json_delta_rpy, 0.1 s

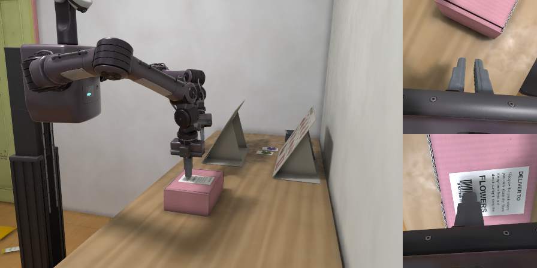R 516 -114 99, 2 11 -99, 98 -18 0, 0. L 537 91 153, 12 -41 -91, -98 -17 -5, 12. Base. Camera 642 -1234 503, -7 97 -23, 100 8 2

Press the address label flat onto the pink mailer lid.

{"right": {"position": {"x": -3.5, "y": 0.6, "z": -2.2}}, "left": {"position": {"x": 0.4, "y": 0.2, "z": -0.2}}}
